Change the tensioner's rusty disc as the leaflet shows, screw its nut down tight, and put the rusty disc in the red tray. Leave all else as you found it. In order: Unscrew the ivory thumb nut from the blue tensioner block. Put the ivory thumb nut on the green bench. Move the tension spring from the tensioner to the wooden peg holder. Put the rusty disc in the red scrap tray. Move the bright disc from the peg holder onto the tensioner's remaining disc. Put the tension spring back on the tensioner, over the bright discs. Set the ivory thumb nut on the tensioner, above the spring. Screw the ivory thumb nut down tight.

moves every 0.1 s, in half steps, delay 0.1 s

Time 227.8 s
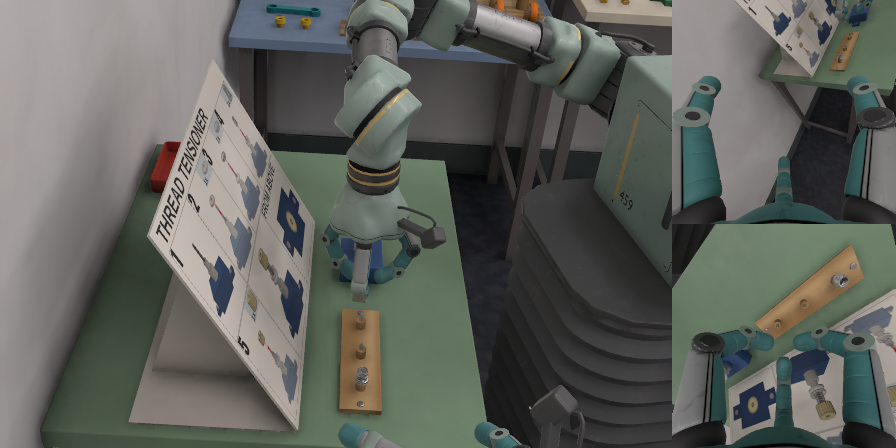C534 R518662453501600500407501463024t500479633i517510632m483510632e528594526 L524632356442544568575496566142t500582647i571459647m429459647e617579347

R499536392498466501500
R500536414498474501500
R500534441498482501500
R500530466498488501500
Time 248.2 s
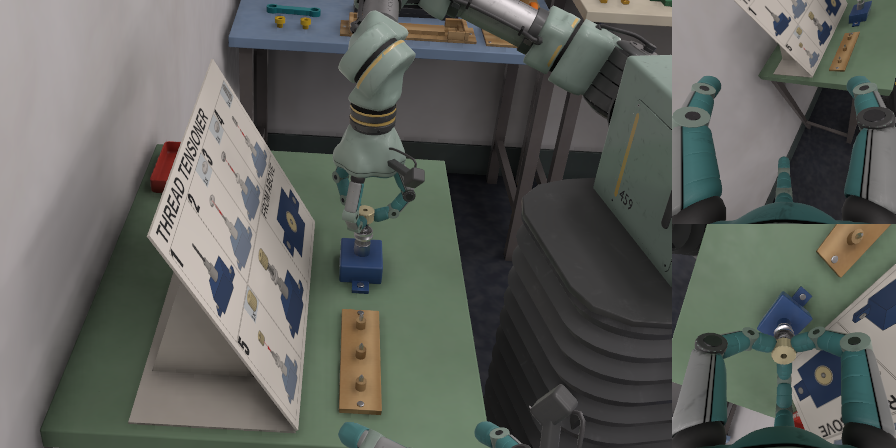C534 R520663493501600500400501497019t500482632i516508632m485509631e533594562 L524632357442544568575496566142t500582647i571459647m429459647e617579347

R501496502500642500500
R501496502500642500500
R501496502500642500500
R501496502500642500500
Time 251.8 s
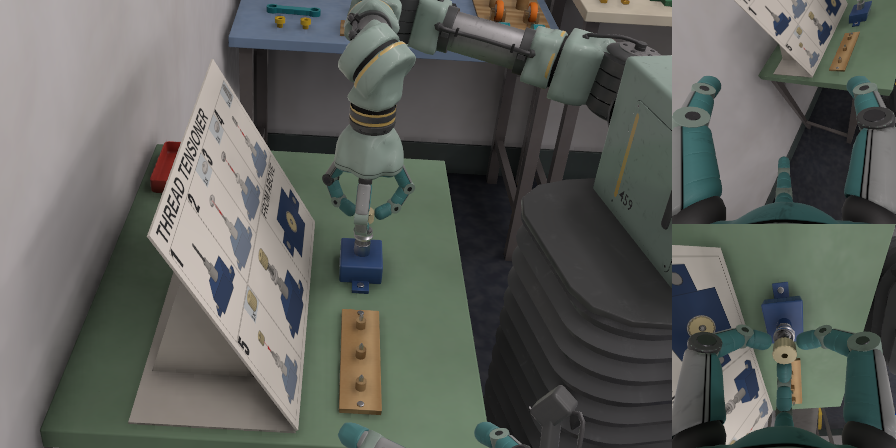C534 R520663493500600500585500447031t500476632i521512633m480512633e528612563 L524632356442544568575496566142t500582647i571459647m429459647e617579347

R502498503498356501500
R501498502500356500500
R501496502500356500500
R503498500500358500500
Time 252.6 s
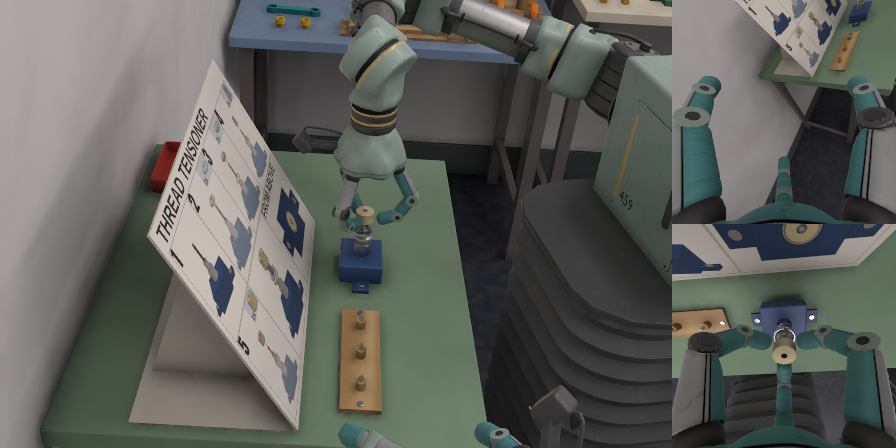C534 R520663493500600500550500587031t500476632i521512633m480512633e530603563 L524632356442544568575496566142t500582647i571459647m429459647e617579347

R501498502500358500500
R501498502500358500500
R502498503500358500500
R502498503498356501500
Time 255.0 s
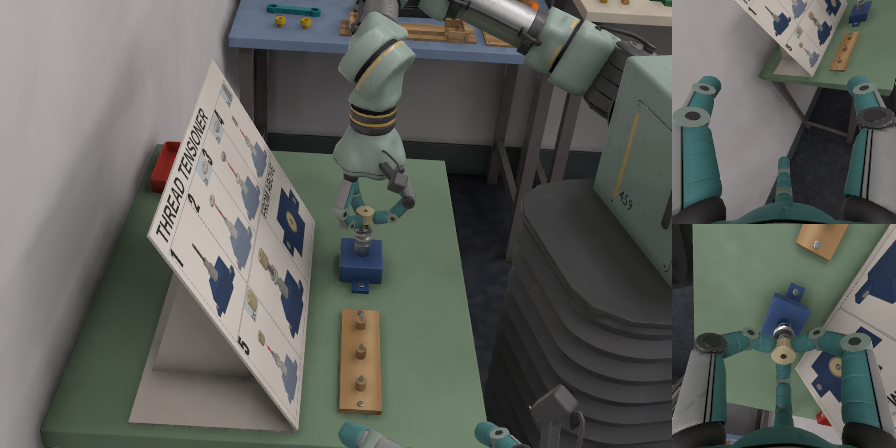C534 R520663493501600500403501526019t500482631i515509632m485508632e532595562 L524632356442544568575496566142t500582647i571459647m429459647e617579347

R501496502500642500500
R501496502500642500500
R501496502500642500500t500508495m513494491e492526499
R501496502500644500500
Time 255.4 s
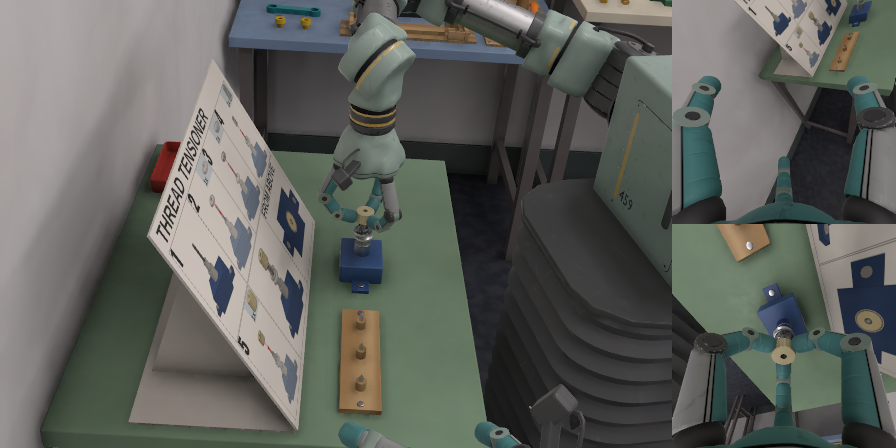C534 R520663493501600500451501587019t500482631i515509632m485508632e532598563 L524632357442544568575496566142t500582647i571459647m429459647e617579347

R501496502500644500500
R501496502500644500500
R501496502502642499500
R501496502502642499500
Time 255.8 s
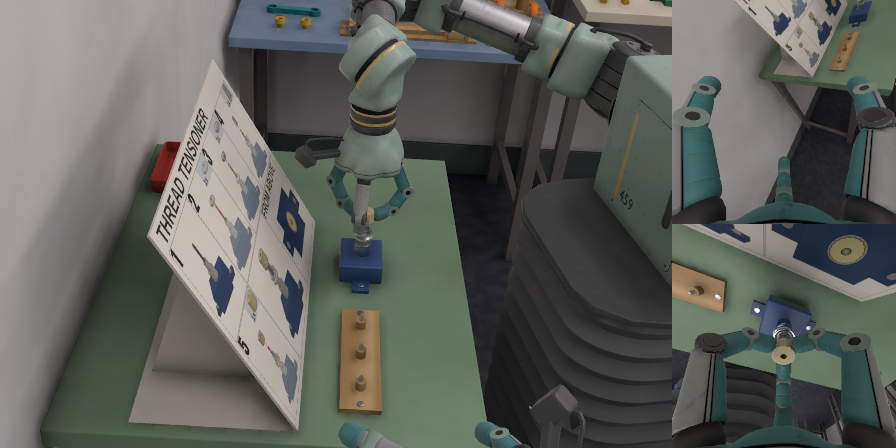C534 R520663493500600499529500596019t500482631i515509632m485508632e531602563 L524632356442544568575496566142t500582647i571459647m429459647e617579347

R501496502502642499500
R501496502500642500500
R501496502500642500500
R501496502500642500500
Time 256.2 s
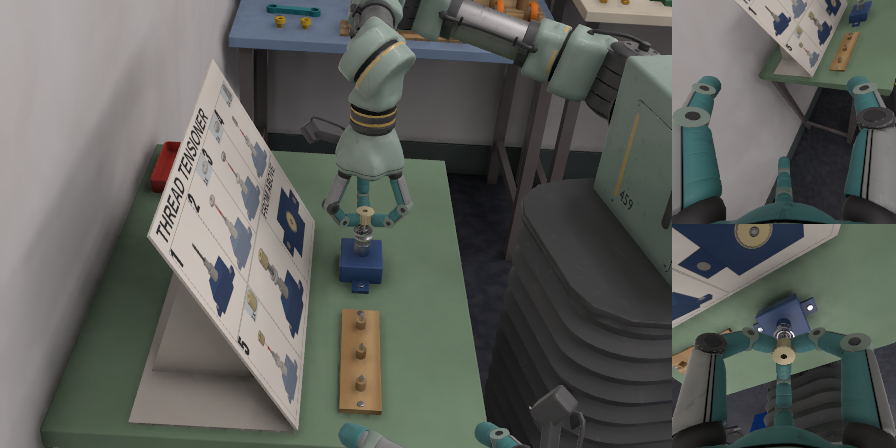C534 R520663493501600500589500546019t500482631i515509632m485508632e530606563 L524632356442544568575496566142t500582647i571459647m429459647e617579347

R501496502500644500500
R501496502500644500500
R501496502500644500500
R501496502502642499500
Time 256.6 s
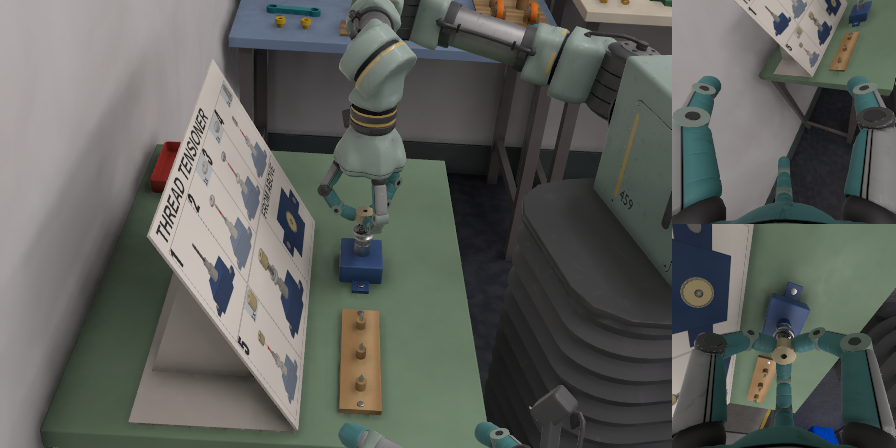C534 R520663493500600499595500467019t500482631i515509632m485509632e529610563 L524632356442544568575496566142t500582647i571459647m429459647e617579347

R501496502502642499500
R501496502502642499500
R501496502500642500500i489492492e493542490
R502496503500642500500
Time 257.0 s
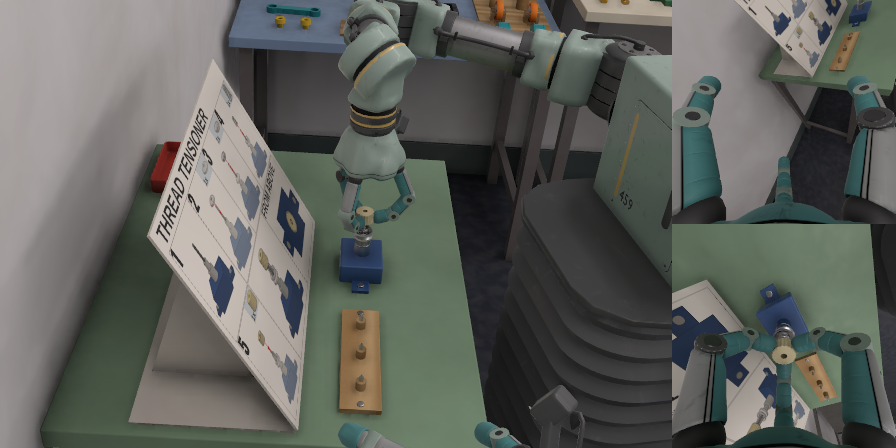C534 R520663493501600500542500409019t500482631i516509632m485509632e528615562 L524632356442544568575496566142t500582647i571459647m429459647e617579347

R502496503500642500500
R502496503500628500500t500504498i494496496m506496496
R502496503500604500500t500500499i499500500m500499500
R502496503500550500500t500498500i501501500m499501500
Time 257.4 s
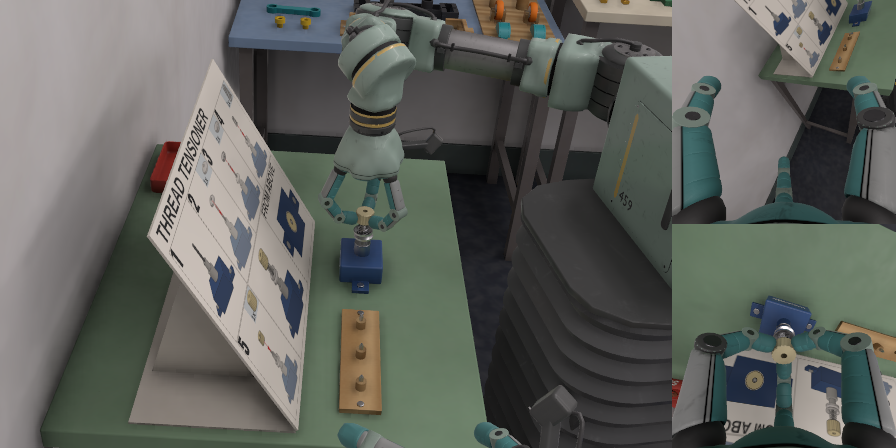C534 R520663493500600500467500405019t500482632i516508632m485509632e527622561 L524632356442544568575496566142t500582647i571459647m429459647e617579347

R502496503500486500500t500497500i502502500m498501500
R501498502500428500500t500496499i503502499m497502499
R501498502500388500500t500497500
R501498502498368501500i502501500m497502500
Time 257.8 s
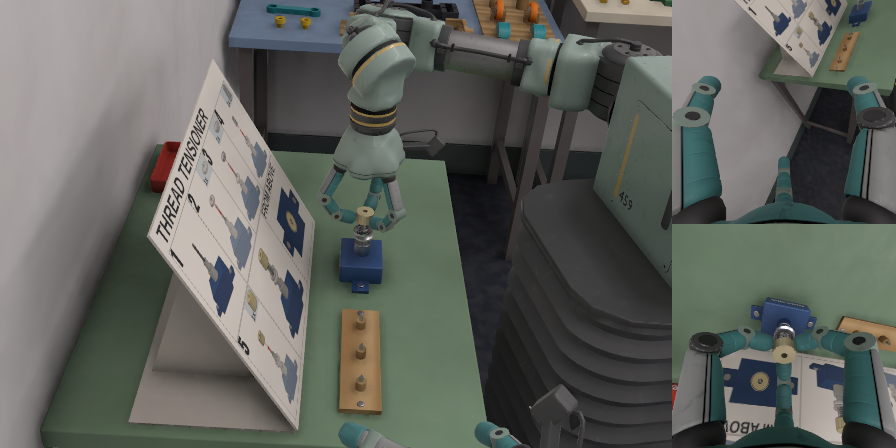C534 R520663493500600500474500404027t500478631i519510632m482510632e527622561 L524632356442544568575496566142t500582647i571459647m429459647e617579347

R502498503498360501500t500499501
R502498503498358501500i501501501
R502498503500358500500
R503498500500358500500
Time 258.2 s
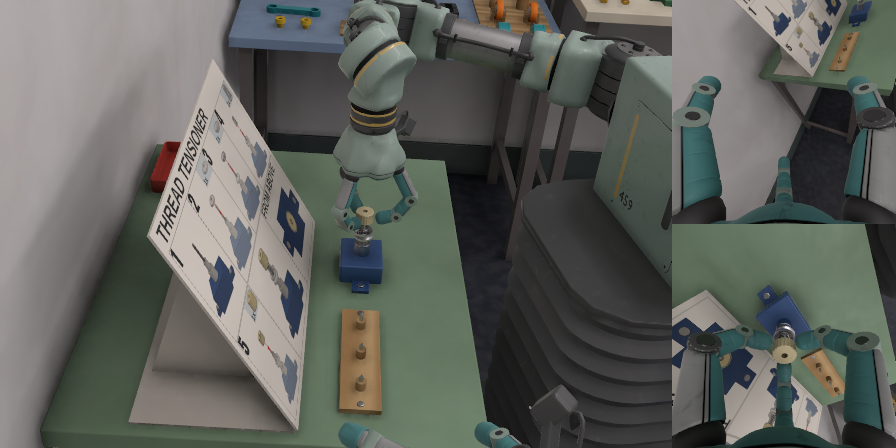C534 R520663493500600500549500413030t500476632i520511632m480512632e528616562 L524632356442544568575496566142t500582647i571459647m429459647e617579347

R503498500500358500500
R501498502498358501500
R502498503498358501500
R502498503498358501500
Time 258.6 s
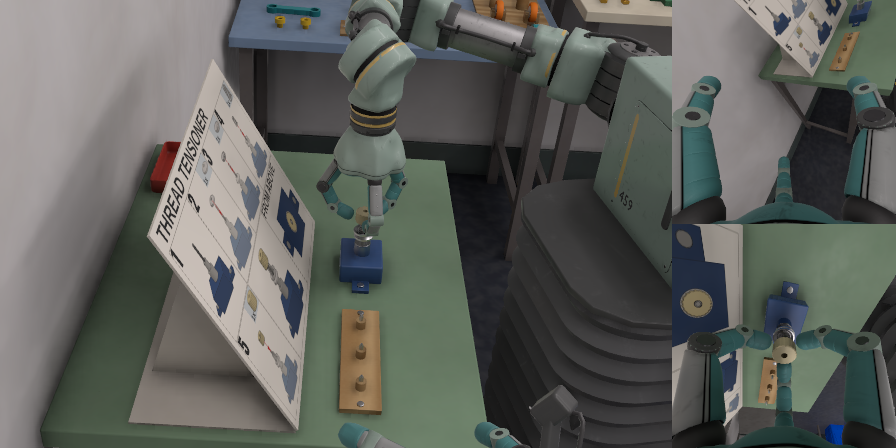C534 R520663493500600500597500475031t500476632i520512633m480512632e529611563 L524632356442544568575496566142t500582647i571459647m429459647e617579347

R502496503500358500500
R501498502500358500500
R501496502500358500500
R501498502498356501500
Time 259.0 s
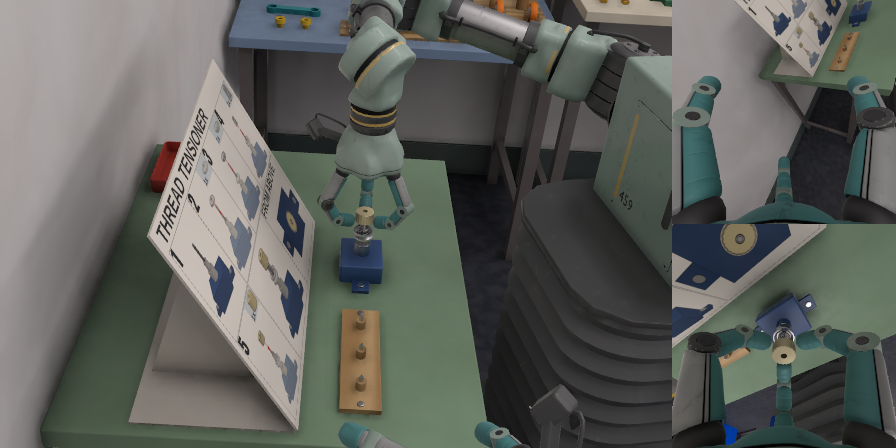C534 R520663493501600500586500552031t500476632i520512633m480512632e530606563 L524632356442544568575496566142t500582647i571459647m429459647e617579347

R502496503498356501500
R502498503498356501500
R502498503498358501500
R501498502500358500500
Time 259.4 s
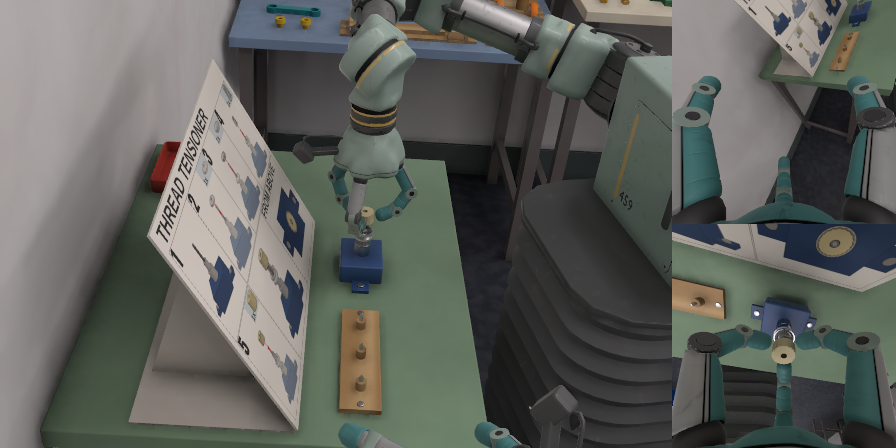C534 R520663493500600500522500598031t500476632i520512633m480512632e531602563 L524632356442544568575496566142t500582647i571459647m429459647e617579347

R501498502500358500500
R501498502500358500500
R502498503500358500500
R502498503498358501500
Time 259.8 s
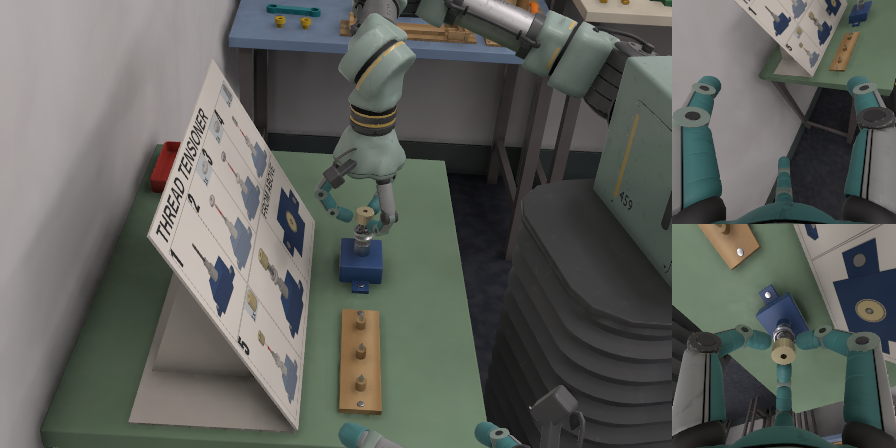C534 R520663493500600500445500584031t500476632i520512633m480512632e532598563 L524632356442544568575496566142t500582647i571459647m429459647e617579347

R502498503498358501500
R501498502498358501500
R501498502500358500500
R501498502500370500500t500505500i496498500m504498500
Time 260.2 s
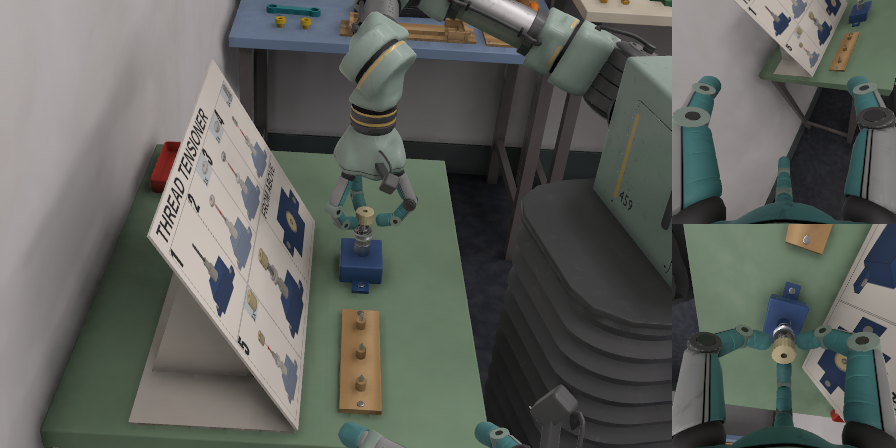C534 R520663493500600500402500519031t500476632i520512633m480512632e532595563 L524632356442544568575496566142t500582647i571459647m429459647e617579347

R501496502500396500500
R502496503500432500500t500505501i496497500
R501498502500464500500t500503501i496498500m504498501
R502498503t500502498i496497497m504498498
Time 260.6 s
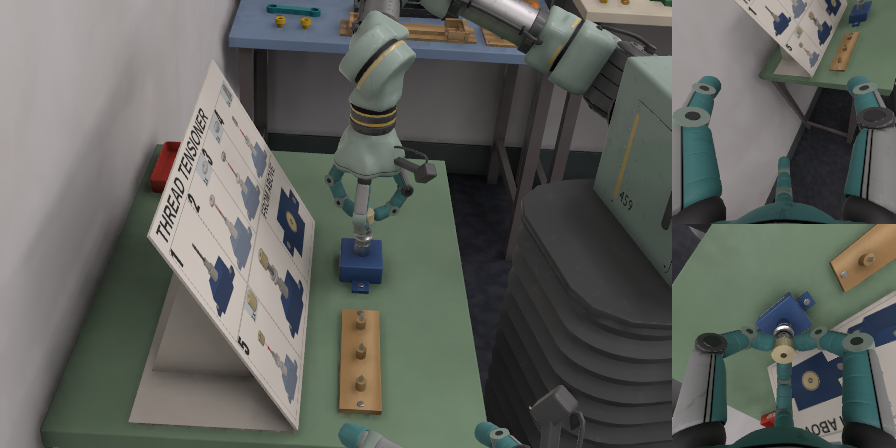C534 R520663493500600500407500464022t500481633i517510633m483510632e533593562 L524632356442544568575496566142t500582647i571459647m429459647e617579347

Rt500508493i488493490m512493491
Rt500513489i482489484m518489484
Rt500512492i483491487m516490487
R501496502500506500500t500510493i484492489m514491489
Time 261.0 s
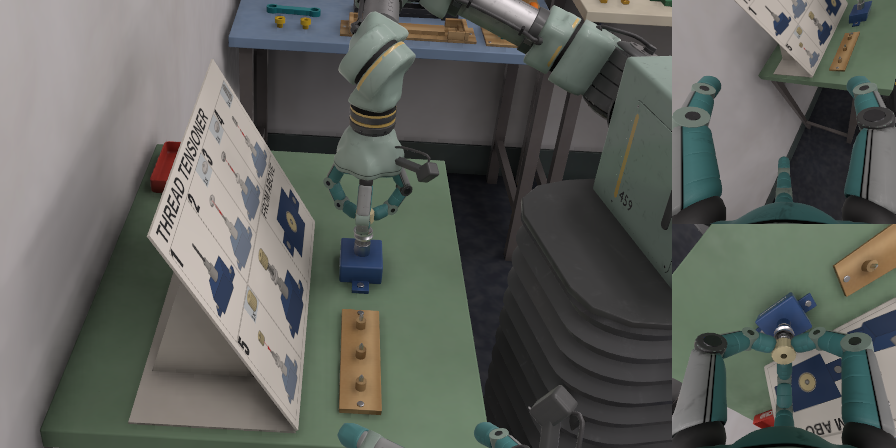C534 R520663493501600500408501460019t500482631i516508631m486509631e533593562 L524632356442544568575496566142t500582647i571459647m429459647e617579347

R503496500500534500500
R503496500500568500500i484492489
R503496500500602500500t500510494i485493490m513491490
R501496502500624500500
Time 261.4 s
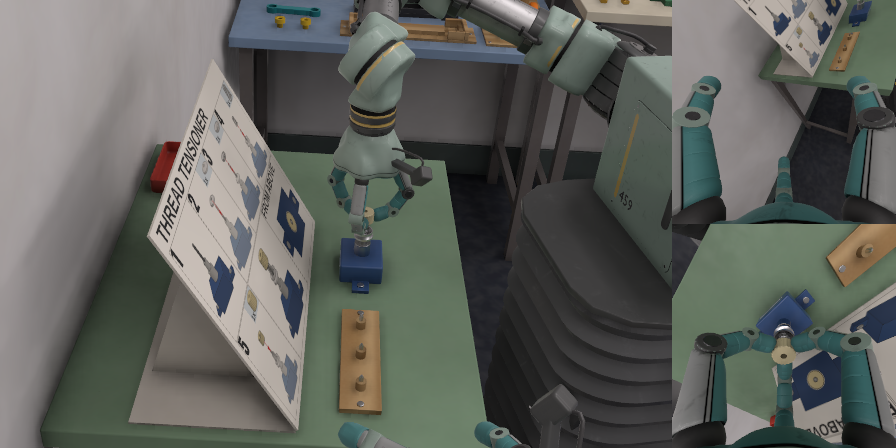C534 R520663493501600500402501481019t500482631i516508631m486509631e533594562 L524632357442544568575496566142t500582647i571459647m429459647e617579347

R501496502500636500500
R501496502500642500500t500509494m512491490
R501496502500642500500i486494491m512491491
R501496502500644500500
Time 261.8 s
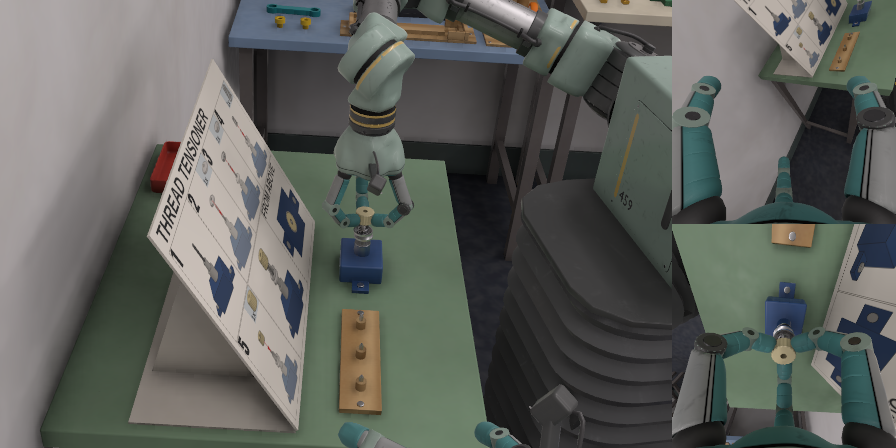C534 R520663493501600500415501553019t500482631i515508631m485509631e532596562 L524632356442544568575496566142t500582647i571459647m429459647e617579347

R501496502500644500500t500508494m512492491
R501496502501644502500
R501496502501642502500
R503496500500642500500
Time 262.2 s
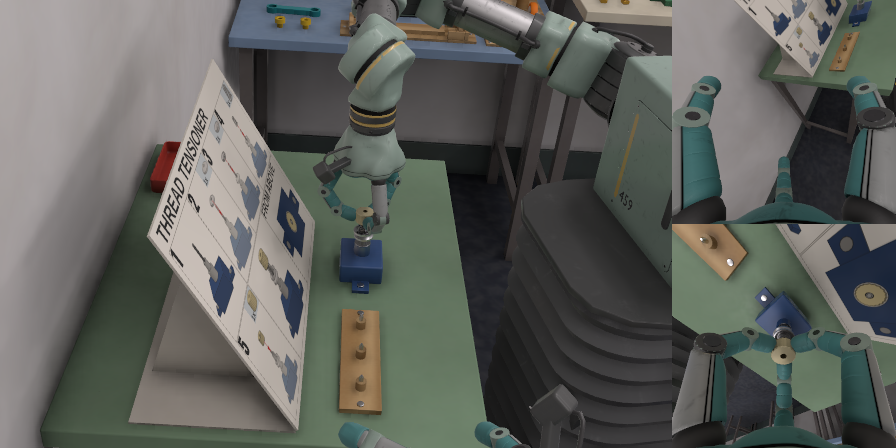C534 R520663493500600500480500598019t500482631i515508631m485509631e531599563 L524632356442544568575496566142t500582647i571459647m429459647e617579347

R501496502500642500500
R501496502500642500500
R501496502500642500500
R501496502500642500500t500508495i487494492m511491491e492532499
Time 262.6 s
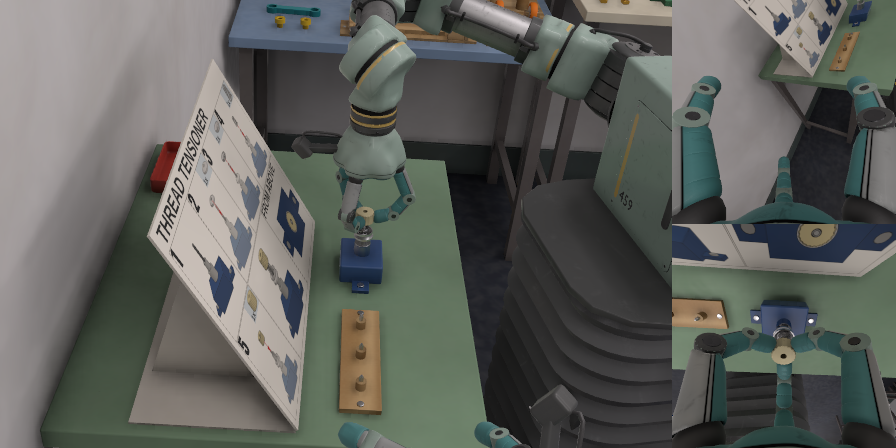C534 R520663493500600500556500583019t500482631i515508631m485509631e531602563 L524632356442544568575496566142t500582647i571459647m429459647e617579347

R501496502500644500500
R501496502500644500500
R501496502500644500500
R501496502500642500500i488494492
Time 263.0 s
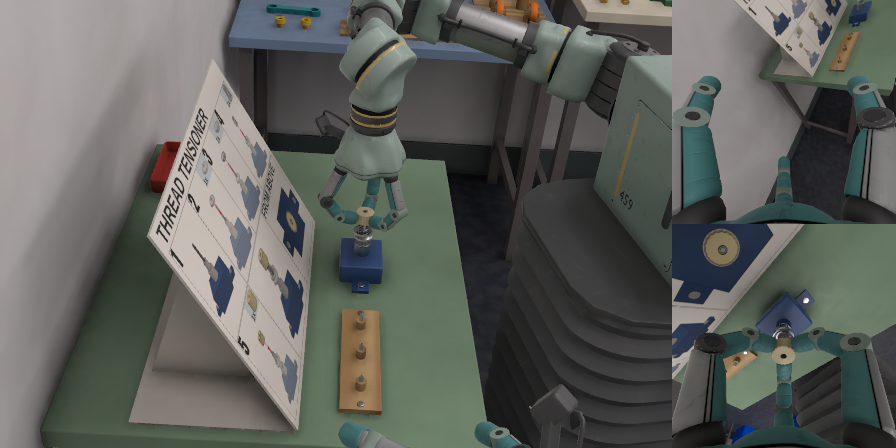C534 R520663493500600500599500517019t500482631i515508632m485509631e529607563 L524632356442544568575496566142t500582647i571459647m429459647e617579347

R501498502500642500500
R501498502500642500500
R501498502500642500500
R501496502500642500500
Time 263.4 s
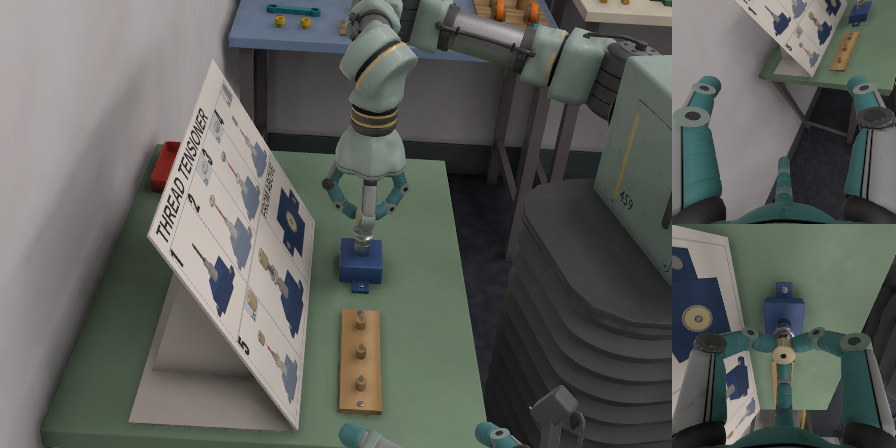C534 R520663493500600500581500441019t500482631i515508632m485509631e529612563 L524632356442544568575496566142t500582647i571459647m429459647e617579347

R501496502499642498500
R501496502499644498500
R501496502499644498500
R502498503502638499500t500506496i490496494m508493493
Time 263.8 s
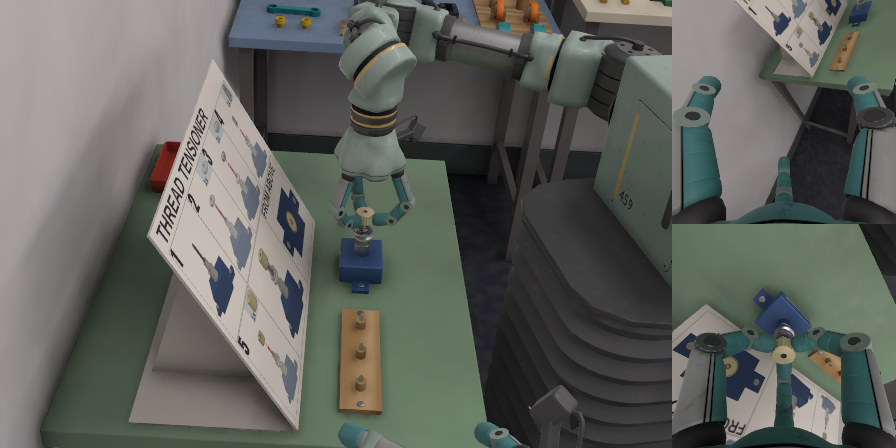C534 R520663493500600499514499401019t500482631i515508632m485509631e528617562 L524632356442544568575496566142t500582647i571459647m429459647e617579347

R502498503502616499500t500502499i497499498m503498498
R502496503500580500500t500499500i501500500m499500500
R502496503500518500500t500498500i502501500m498501500
R502498503500456500500t500497500i503501500m497502500
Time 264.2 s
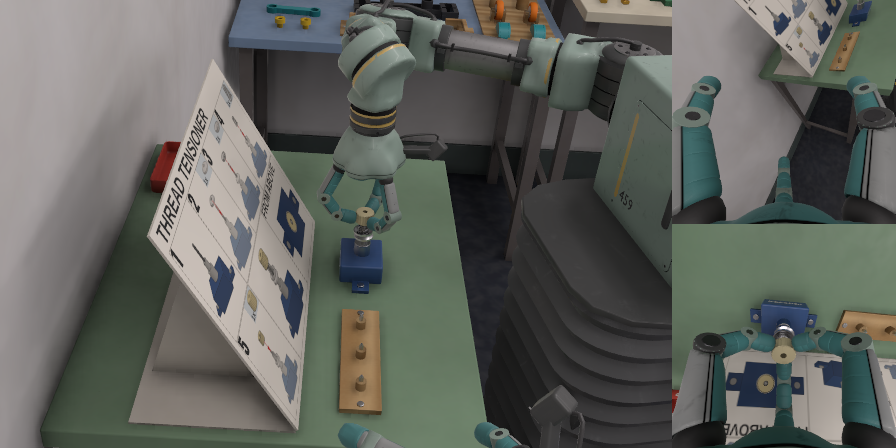C534 R520663493501600500454500411022t500481632i517509632m484509632e527622561 L524632356442544568575496566142t500582647i571459647m429459647e617579347

R502498503500404500500t500496500i503502500m497502500
R501498502500376500500t500497500
R501498502498364501500
R501498502498360501500i501501500m499501500
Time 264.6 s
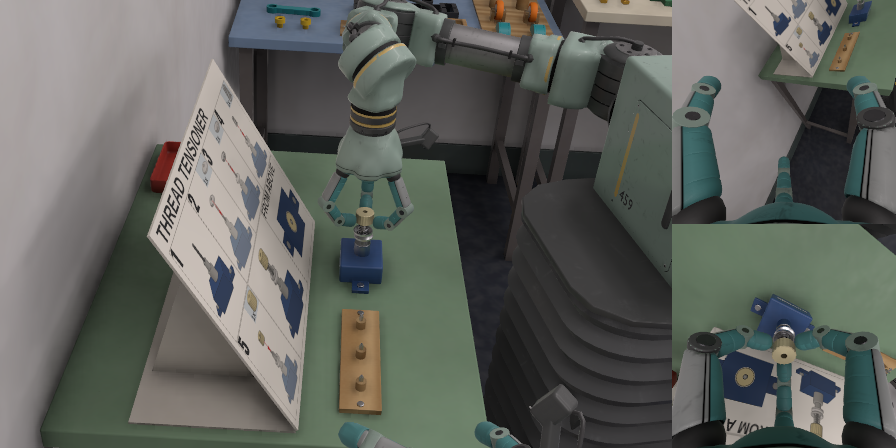C534 R520663493501600500502500400029t500477632i519511632m481511632e527619562 L524632356442544568575496566142t500582647i571459647m429459647e617579347

R502498503498358501500i501501500
R502498503500358500500t500500501m499500501
R502498503500358500500
R501496502500358500500
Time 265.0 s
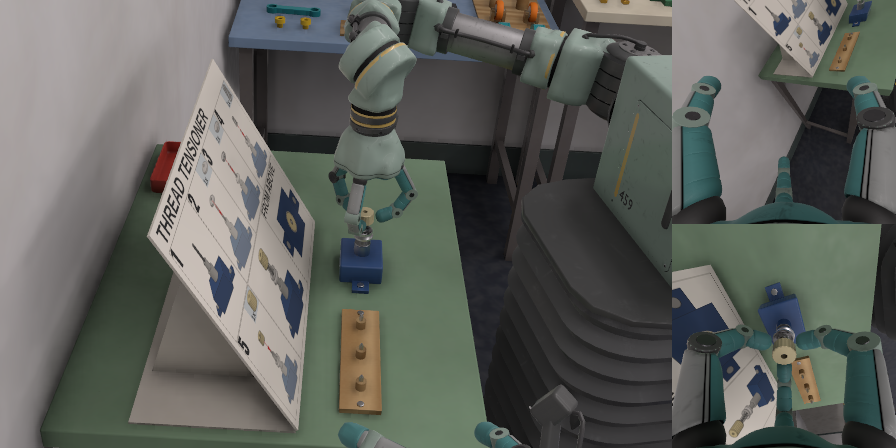C534 R520663493500600500573500431031t500476632i520511632m480512632e528613563 L524632356442544568575496566142t500582647i571459647m429459647e617579347

R501498502498356501500
R501498502498356501500
R502498503498358501500
R502498503500358500500
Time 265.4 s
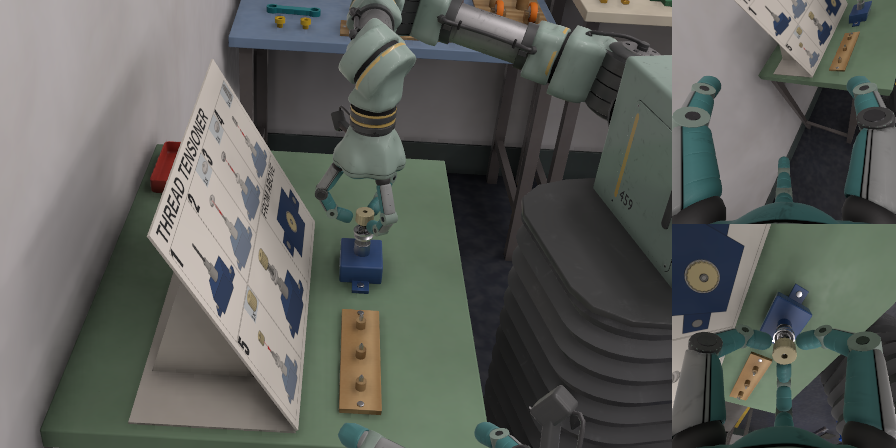C534 R520663493500600500600500505031t500477633i521512632m479512633e529608563 L524632356442544568575496566142t500582647i571459647m429459647e617579347

R502496503500358500500
R503498500500358500500
R501496502498358501500
R503498500498358501500
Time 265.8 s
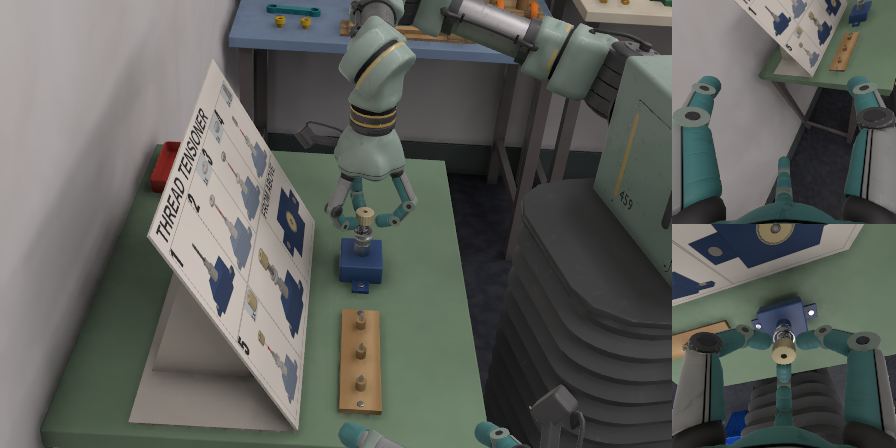C534 R520663493500600500566500575031t500477633i521512632m479512633e530603563 L524632356442544568575496566142t500582647i571459647m429459647e617579347

R501498502498356501500
R502498503500356500500
R502498503500358500500
R501496502500358500500
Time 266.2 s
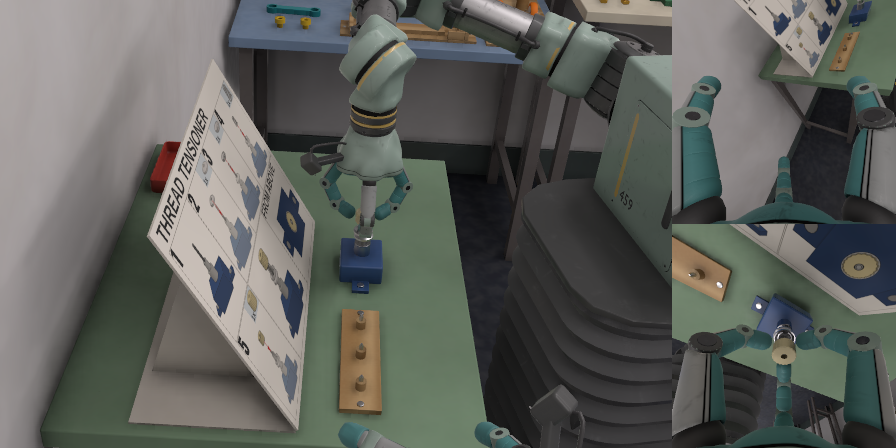C534 R520663493500600500492500600031t500477633i521512632m479512633e531600563 L524632356442544568575496566142t500582647i571459647m429459647e617579347

R501498502500358500500
R501498502498358501500
R502498503500358500500
R502498503498358501500
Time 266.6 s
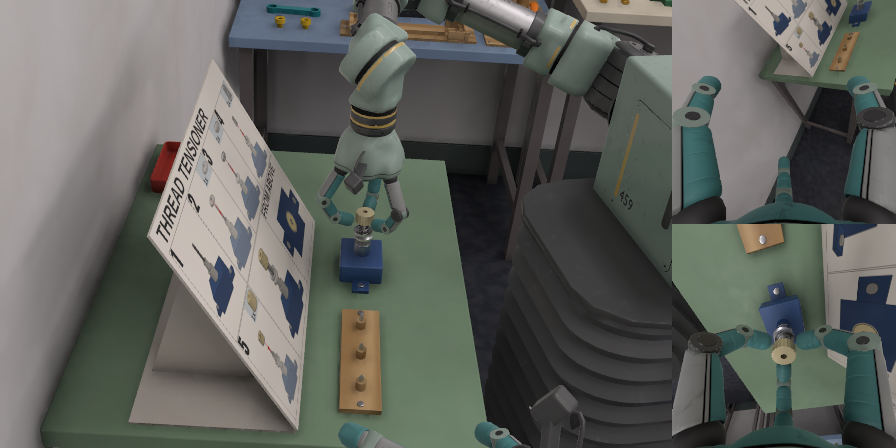C534 R520663493500600500423500564031t500477633i521512632m479512633e532597562 L524632356442544568575496566142t500582647i571459647m429459647e617579347

R502496503500356500500
R501498502500360500500t500504500i497498500m504498500
R501498502500384500500t500511500i490495500m510495500
R501498502500414500500t500504498i494497497m506497497
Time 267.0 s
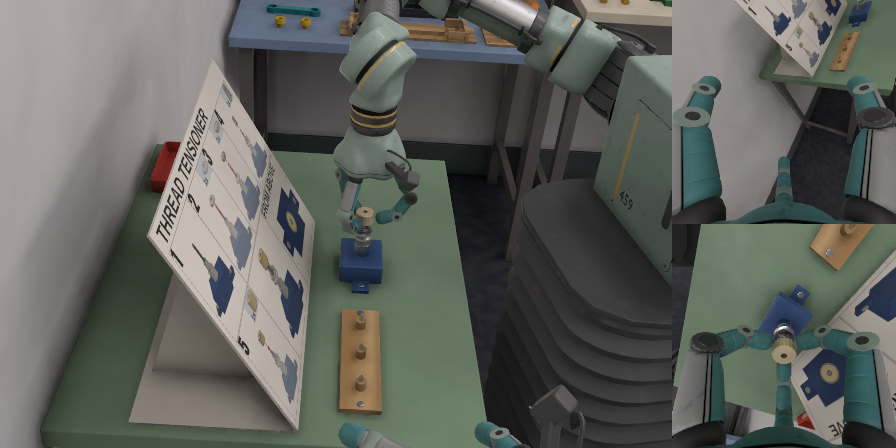C534 R520663493500600500401500489027t500479633i519511632m481511633e533594562 L524632356442544568575496566142t500582647i571459647m429459647e617579347

R501498502500450500500t500508494i488493491m512493490
Rt500514489i482490484m519489483
Rt500515489i481489484m519489483
Rt500514490m519489484
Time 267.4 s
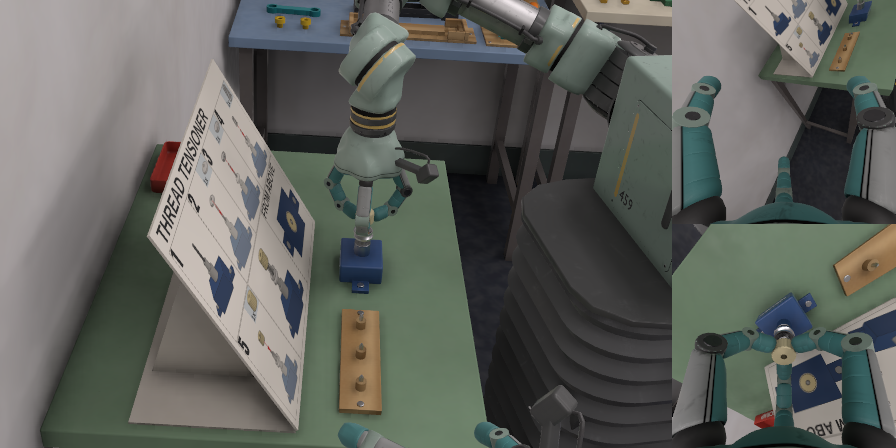C534 R520663493500600500408501461019t500482631i516509631m485509631e533593562 L524632356442544568575496566142t500582647i571459647m429459647e617579347

Rm518488485
hold
R501494502498518501500
R501496502500550500500
R501496502500588500500
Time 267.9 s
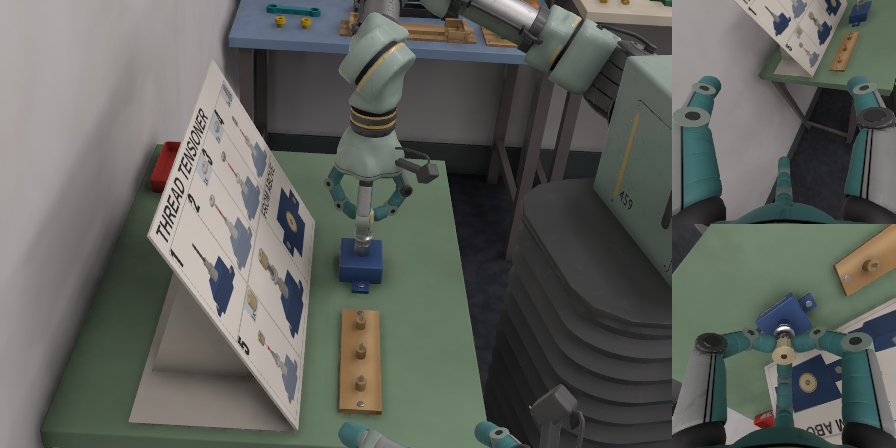C534 R520663493500600500408500462019t500482631i516508631m485509631e533593562 L524632357442544568575496566142t500582647i571459647m429459647e617579347

R501496502500618500500
R501496502500634500500
R501496502500642500500
R501496502500646500500
